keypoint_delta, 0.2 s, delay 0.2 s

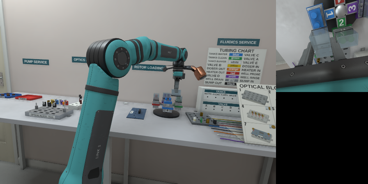R 255 125 879, 0 100 -1, 16 1 99, 39. Base. Camera 312, 1 17 99, 100 -5 0

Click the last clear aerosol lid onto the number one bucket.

R455506499501501511495500493 B500500500
